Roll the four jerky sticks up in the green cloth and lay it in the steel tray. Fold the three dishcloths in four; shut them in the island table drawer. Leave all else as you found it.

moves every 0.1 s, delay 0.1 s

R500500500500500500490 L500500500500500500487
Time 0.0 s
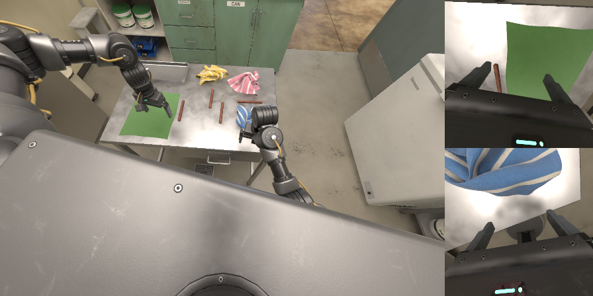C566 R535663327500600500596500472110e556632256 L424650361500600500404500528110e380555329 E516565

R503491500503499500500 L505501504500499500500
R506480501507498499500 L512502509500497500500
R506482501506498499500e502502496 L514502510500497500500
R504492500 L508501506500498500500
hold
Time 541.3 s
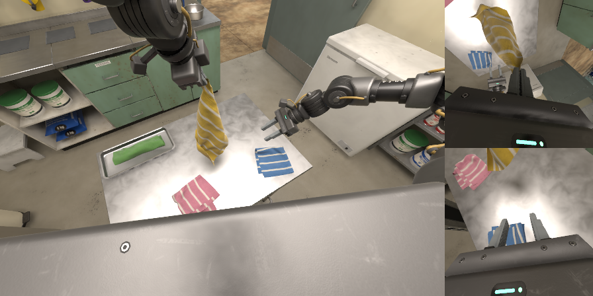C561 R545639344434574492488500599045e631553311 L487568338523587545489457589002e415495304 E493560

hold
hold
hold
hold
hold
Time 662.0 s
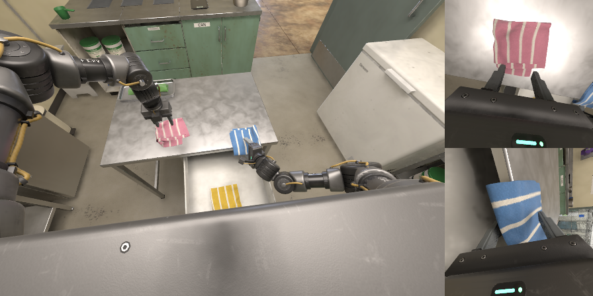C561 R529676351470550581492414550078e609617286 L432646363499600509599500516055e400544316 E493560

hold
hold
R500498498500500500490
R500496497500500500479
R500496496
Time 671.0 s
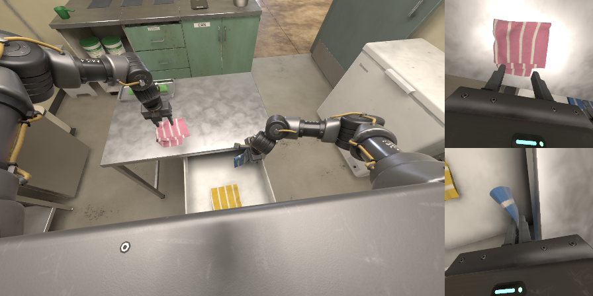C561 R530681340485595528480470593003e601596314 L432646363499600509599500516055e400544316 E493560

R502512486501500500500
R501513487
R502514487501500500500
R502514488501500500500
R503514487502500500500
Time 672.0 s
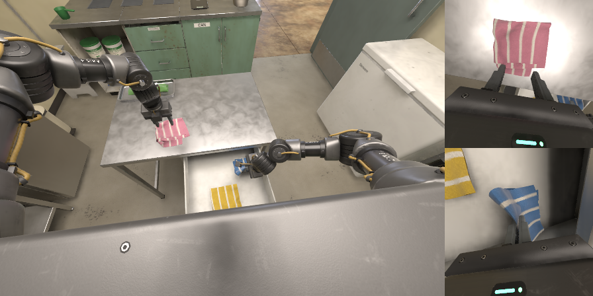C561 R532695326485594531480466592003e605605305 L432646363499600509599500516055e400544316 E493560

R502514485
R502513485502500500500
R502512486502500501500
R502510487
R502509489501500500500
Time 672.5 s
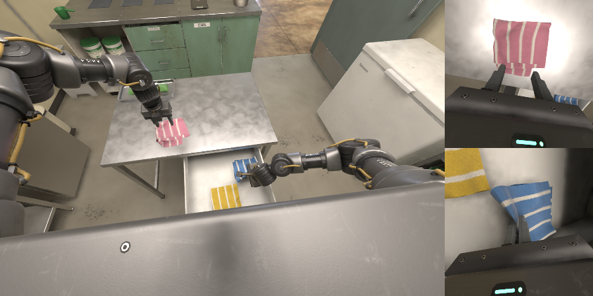C561 R533702319484593534481463591003e607609300 L432646363499600509599500516055e400544316 E493560

R502507490501500500500
R501506491
R501504495501499500500
R500502498
hold
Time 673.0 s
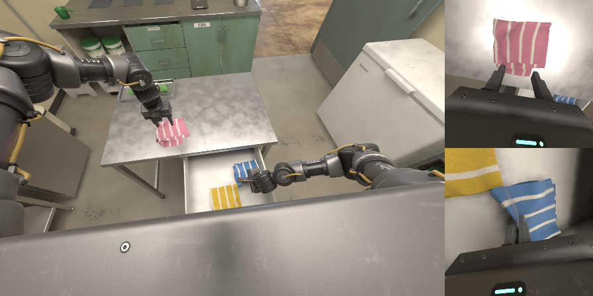C561 R534705315484592536480462590003e607610298 L432646363499600509599500516055e400544316 E493560

hold
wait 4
R500501499500500500510
R500500499500500500505
R501499499500500500506
hold
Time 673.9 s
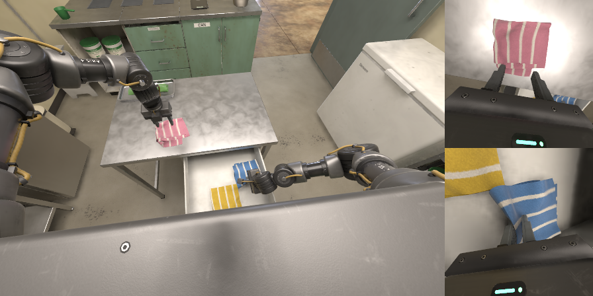C561 R534705315484592536480461590007e607610298 L432646363499600509599500516055e400544316 E493560

R500498500500500500511
R500497499
R501496498
R501495497
R502493496
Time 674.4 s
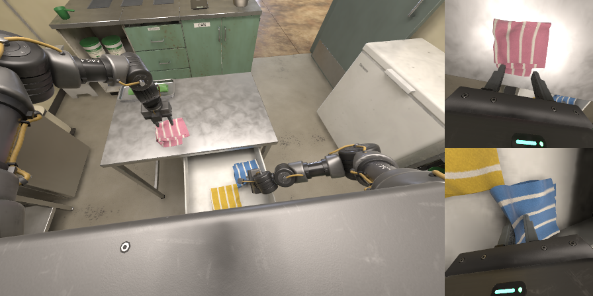C561 R534703314484592536480461590020e608610298 L432646363499600509599500516055e400544316 E493560

R502491495
R503488494500500500503
R503487492e507494501
R503485491500500500504e507494501
R502485490e507495500
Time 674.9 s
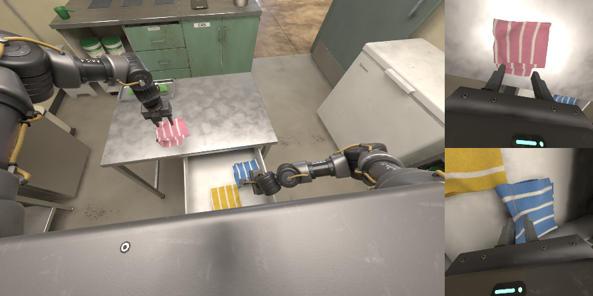C561 R536698311484592536480461590024e611607297 L432646363499600509599500516055e400544316 E493560

R501482491502501501500e509495498
R500479490505501503500
R499477489506501504504
R498476489506501504500e509502488
R498477491505501504500e506510481
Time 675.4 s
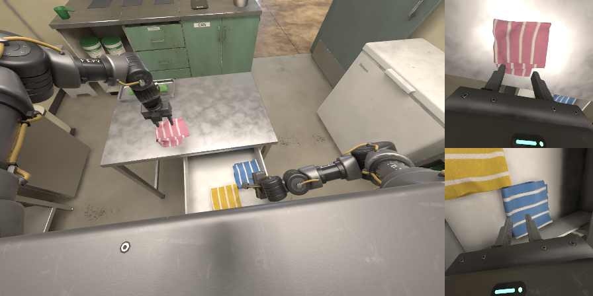C561 R536687306481589541483455588028e616606295 L432646363499600509599500516055e400544316 E493560

R498478491505501504500e501519476
R498480491506501503500e493529470
R498481490506501503500e489534461
R499483488506501503504e488535452
R498484485507502504500e490536439
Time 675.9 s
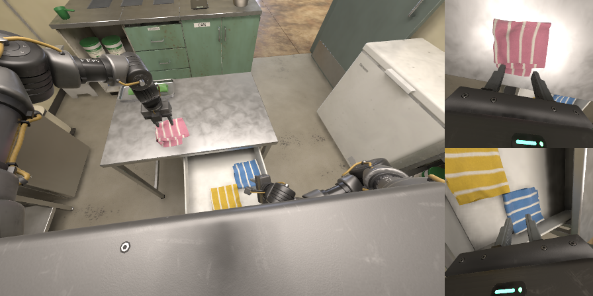C561 R534677300475584548487448584028e614618279 L432646363499600509599500516055e400544316 E493560

R498487481508502503506e493532428
R497491476507501502500e494523430
R495494471505499502500e495515436
R493495466504499502500e495510438
R491496463504499502504e494506436
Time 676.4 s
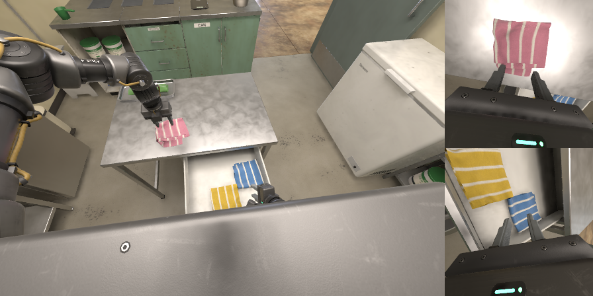C561 R532671289471578556490440579034e611629247 L432646364499600509599500516055e400544316 E493560

R489496461504499502500e494500436
R488497460504498502500e495495439
R488497461503498502500e496491442
R488498465503498502504e496489448
R488498470503498502500e496489458
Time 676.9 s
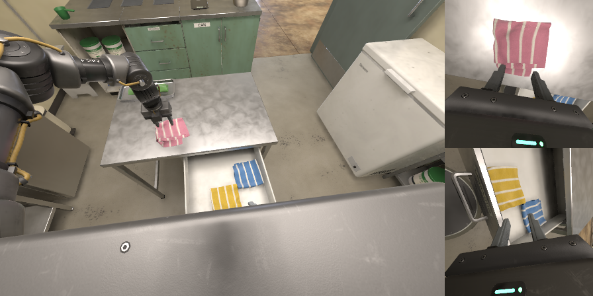C561 R527670269467574559490435575042e608626217 L432646364499600509599499516055e400544316 E493560

R488500475503499502500e495490468
R489504479502499501500
R490509482
R490515484
R489521485
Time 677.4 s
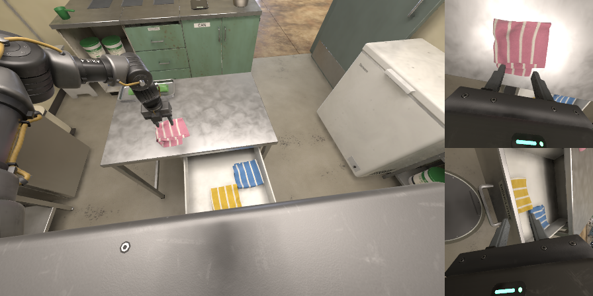C561 R521672258465571561489432573042e605624206 L432646364499600509599500516055e400544316 E493560

R490527486
R490531489500500500503
R490534491
R492530494
R495517497
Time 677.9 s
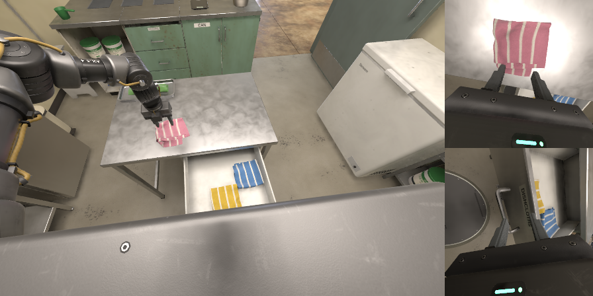C561 R516687252465571561489432573045e599627207 L432646363499600509599500516055e400544316 E493560

R498505499499500500500
hold
R501500500
hold
hold
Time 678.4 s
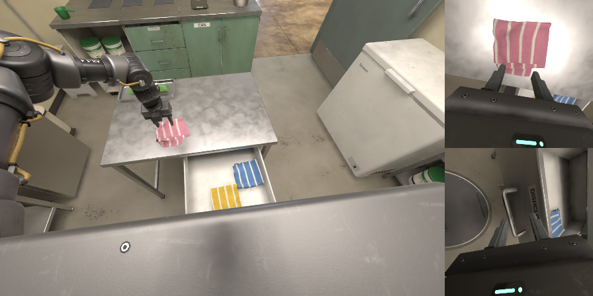C561 R515689251465571561490432573045e599627207 L432646363499600509599500516055e400544316 E493560

hold
L512512511498497501496
L523524521496493502491
L528531524495491502500
L526529523496491502489
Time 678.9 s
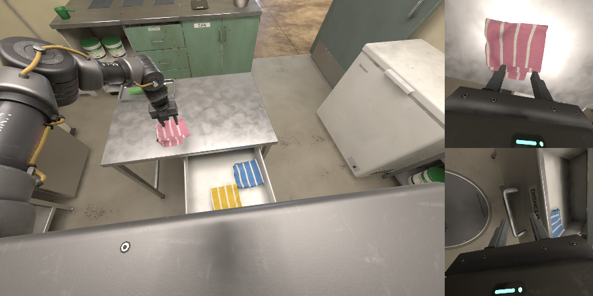C561 R515689251465571561490433573045e599627207 L439654370497600504597502523046e415553321 E493560

L520526517497492502500
L515524512497492502500
L510522508498495501500e553539493
L509521507
L506519506
